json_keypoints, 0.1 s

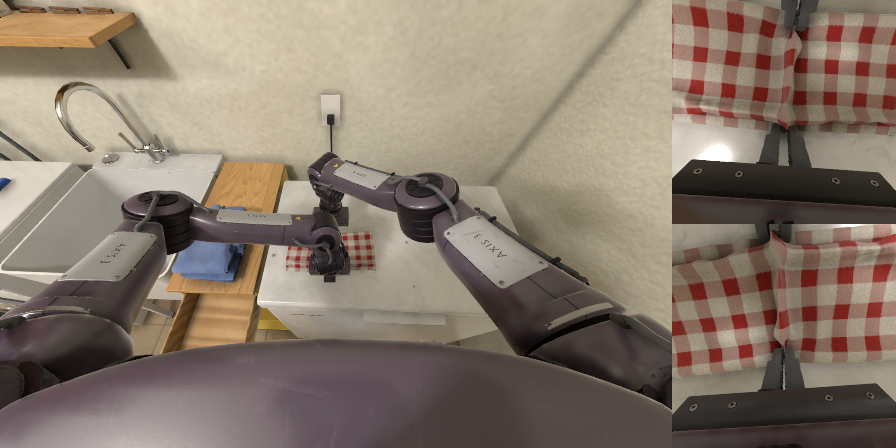R 536 16 865, -9 0 -100, -1 100 0, 3. L 400 17 865, 24 0 -97, 0 -100 0, 10. Base. Head 0 56. Camera 127 1 1543, 56 0 -83, 0 -100 0
{"right": {"points": [546.7, 16.3, 984.1, 535.8, 4.3, 864.6, 535.7, 27.3, 864.5]}, "left": {"points": [371.0, 17.6, 981.0, 400.3, 2.7, 864.6, 400.2, 32.3, 864.6]}, "base": [0.0, 0.0, 0.000], "head": [0.000, 0.978]}

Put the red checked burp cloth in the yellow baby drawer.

{"right": {"points": [546.3, 15.7, 981.8, 535.6, 5.4, 862.4, 535.5, 25.4, 862.3]}, "left": {"points": [371.3, 17.9, 980.2, 400.5, 6.2, 863.8, 400.4, 29.2, 863.7]}}
